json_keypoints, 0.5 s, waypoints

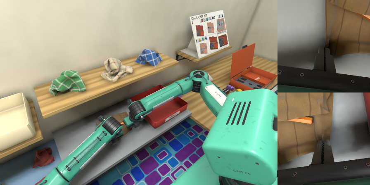R 595 -40 870, 35 -2 -94, -4 -100 1, 3. L 572 113 868, 34 -2 -94, -4 -100 0, 2. Base. Camera 65 281 1605, 64 -46 -61, -59 -81 -1
{"right": {"points": [552.9, -37.7, 982.4, 595.3, -28.9, 869.9, 594.4, -51.4, 870.1]}, "left": {"points": [531.1, 115.5, 981.4, 571.1, 102.4, 868.5, 572.1, 124.3, 868.5]}, "base": [0.0, 0.0, 0.000]}

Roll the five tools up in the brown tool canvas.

{"right": {"points": [523.9, -35.8, 984.2, 567.3, -28.1, 872.1, 566.4, -48.9, 872.2]}, "left": {"points": [499.5, 118.7, 983.8, 539.8, 106.2, 871.0, 540.7, 126.8, 870.9]}, "base": [-0.1, -0.1, 0.000]}
